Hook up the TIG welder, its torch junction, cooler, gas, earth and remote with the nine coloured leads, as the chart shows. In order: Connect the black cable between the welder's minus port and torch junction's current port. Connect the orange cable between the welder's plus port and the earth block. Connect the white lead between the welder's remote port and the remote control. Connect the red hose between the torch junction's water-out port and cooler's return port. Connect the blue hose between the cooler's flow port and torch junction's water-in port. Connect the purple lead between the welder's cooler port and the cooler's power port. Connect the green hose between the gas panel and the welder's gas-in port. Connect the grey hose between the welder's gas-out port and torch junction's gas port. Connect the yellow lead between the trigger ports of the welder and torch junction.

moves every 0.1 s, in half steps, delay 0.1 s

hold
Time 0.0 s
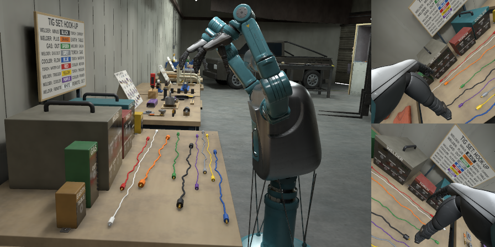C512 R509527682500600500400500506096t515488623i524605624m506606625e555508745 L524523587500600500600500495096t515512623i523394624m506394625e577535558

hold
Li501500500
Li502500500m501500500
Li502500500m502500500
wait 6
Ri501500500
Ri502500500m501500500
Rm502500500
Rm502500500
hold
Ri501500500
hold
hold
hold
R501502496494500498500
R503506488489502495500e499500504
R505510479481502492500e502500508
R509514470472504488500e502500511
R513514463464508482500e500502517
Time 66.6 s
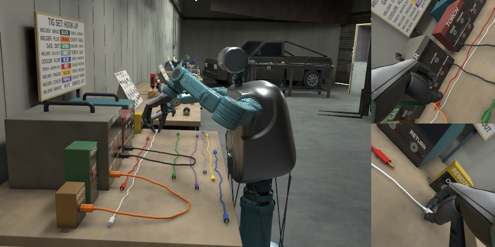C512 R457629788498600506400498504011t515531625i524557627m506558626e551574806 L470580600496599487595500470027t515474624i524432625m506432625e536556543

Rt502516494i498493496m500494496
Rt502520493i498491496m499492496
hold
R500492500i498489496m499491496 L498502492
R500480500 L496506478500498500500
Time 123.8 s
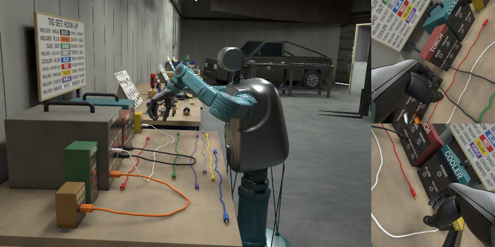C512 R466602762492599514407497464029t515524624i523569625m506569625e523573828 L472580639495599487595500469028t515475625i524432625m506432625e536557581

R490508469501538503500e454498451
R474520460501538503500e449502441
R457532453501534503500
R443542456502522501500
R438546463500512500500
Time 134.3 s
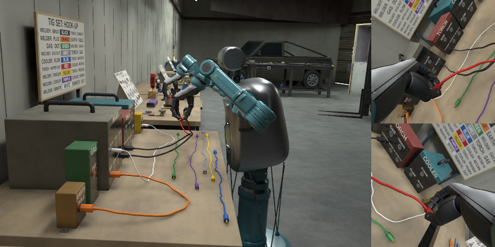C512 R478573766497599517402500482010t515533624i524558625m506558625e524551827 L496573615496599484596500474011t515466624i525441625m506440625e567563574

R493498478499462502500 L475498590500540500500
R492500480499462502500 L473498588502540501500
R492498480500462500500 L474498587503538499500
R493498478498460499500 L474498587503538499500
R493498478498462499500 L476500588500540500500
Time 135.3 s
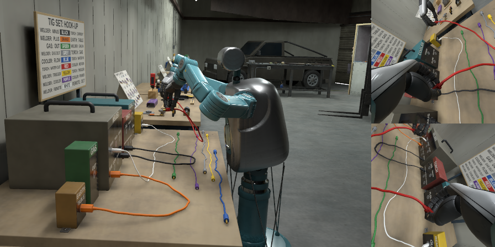C512 R473572754488599510438500422010t515533624i524558625m506558625e522557826 L482572662487599491555500417010t514466624i525441625m506441624e526556587

R489502478500462500500 L473504586501538498500
R479516481500462500500 L465516583501538498500
R468530483500462500500 L453532575502538501500
R451552486500468500500 L442554557502532501500
R439570490500474500500 L434572540502526501500
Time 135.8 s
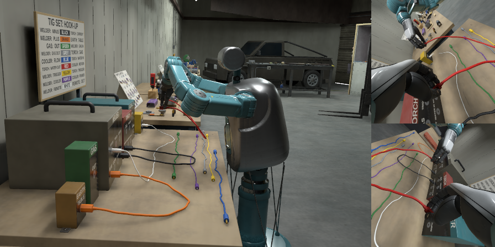C512 R469575749485599505469500405010t515533624i524558625m506558625e516561821 L474575685485599496522499402010t514466624i525441625m506441624e508557603

R434580494500478500500 L431584526502522501500e475542533
R433582495500480500500 L433586520502520501500
R436578497500484500500 L437580515500516500500
R443570498499486502500 L443572512499514502500
R458552498501490503500 L458554508501510503500
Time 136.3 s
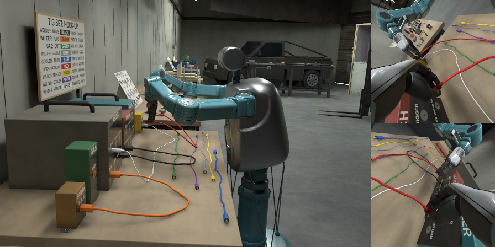C512 R452595747485599502489500401010t515533624i524558625m506558625e509571813 L456596692485599500502500400010t514466624i525441625m506441624e500568613

R474532499502494501500 L475534505502506501500t504481493i497511496
R488514499 L489514502500504500500
hold
R500500500499500502500
hold
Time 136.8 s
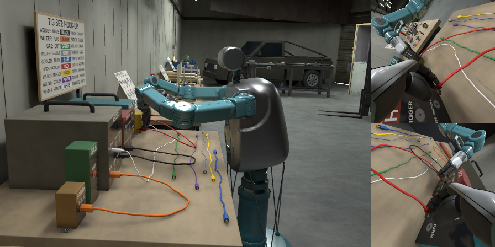C512 R445603746485599501494500400010t515533624i524558625m506558625e507575808 L449604694485599501495500400010t515466624i524441625m506441624e498572618

hold
L496514499
L492530502500498500500
L487548501
L484556501501498503500
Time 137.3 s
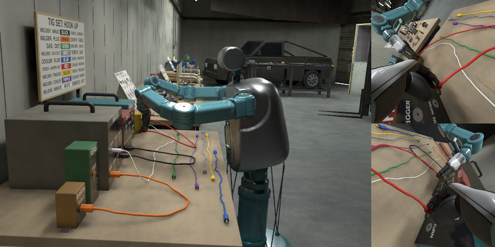C512 R445603746484599500494500400010t515533624i524558625m506558625e507575808 L449607694485599500496500400010t515466624i524441625m506441624e498574618

L482556502e498518506
L479546502e498514511
L480528501500498500500
L483512500
L483502500
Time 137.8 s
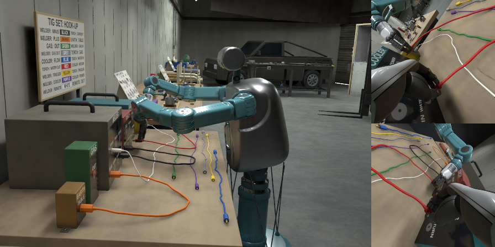C512 R445603746484599501494500400010t515533624i524558625m506558625e507575809 L444620694484599500497500400010t515466624i524441625m506441624e498579621

L486500500
L492498502
hold
Lt501481494i498512496m500507497
hold
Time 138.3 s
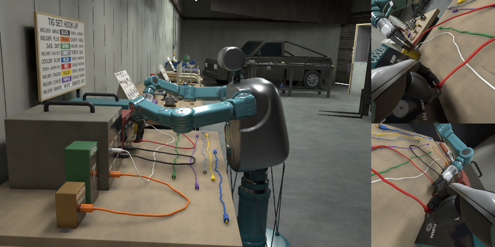C512 R445603746484599501494500400010t515533624i524558625m506558625e507575808 L442620695484599500497500400010t516466624i524441625m506442624e497579623

hold
L492500497
L489500498
L488500499
Lt499481493i497513495
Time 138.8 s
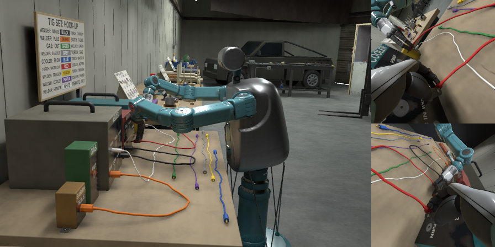C512 R445603746484599501494500400010t515533624i524558625m506558625e507575808 L441620695484599500497500400010t517466625i525440626m507442624e497579623

hold
hold
Lt497481493
L496500499
L504500498
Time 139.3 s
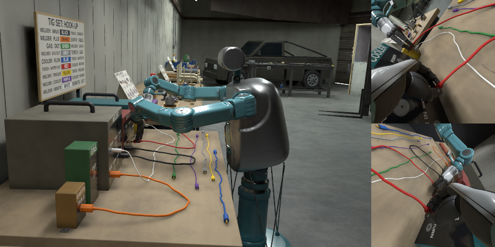C512 R445603746484599501494500400010t515533624i524558625m506558625e507575808 L441620695484599500497500400009t518466625i525441626m507442624e497579624

L514500497
L514500500
hold
hold
hold
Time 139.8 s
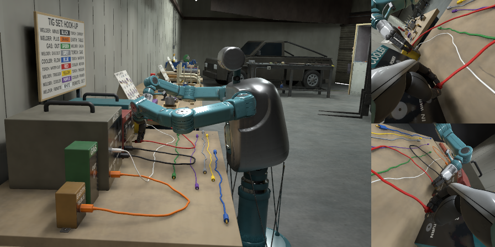C512 R445603746484599500494500400010t515533624i524558625m506558625e507575809 L443620695484599500498500400010t515466624i524441626m507441625e498579621

L501500498501500503500
L501500498499498504500
L500500500499496504500
L500498500501496506500
L500500500501496506500
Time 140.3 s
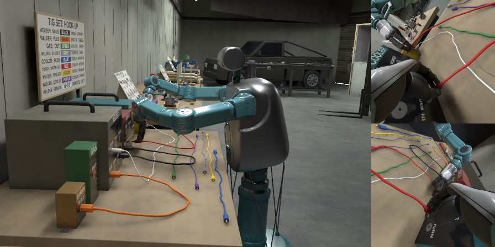C512 R445603746484599500494500400010t515533624i524558625m506558625e507575808 L443620694481598500499500400010t515465624i524441626m507441625e498579620

L500500500499496504500
L502500501499498504500
L502500501499498504500
L501500498501496506500
L500500500501496506500
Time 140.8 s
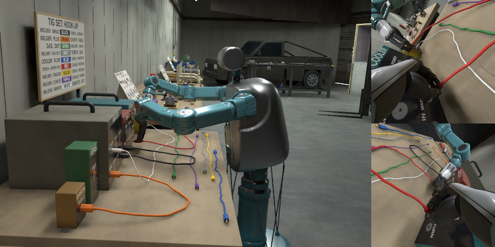C512 R445603746484599500494500400010t515533624i524558625m506558625e507575808 L443620694476597499502500400010t515465624i524441626m507441625e499580618

Rt501519494m500490495 L502500501499496504500
L502500501499496504500
L500498500500496507500
hold
L500500500499498504500
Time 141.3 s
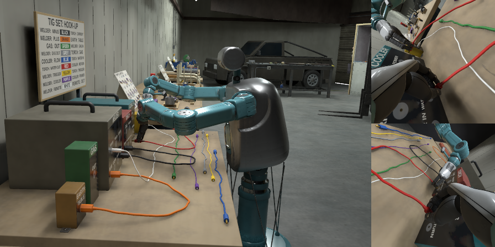C512 R445603746484599500494500400010t515532624i524558625m507558625e507575808 L443620694471596498506500400010t515465624i524441626m507441625e500580616

L500500500499496504500
L494500501
L490500500
L492500502
hold
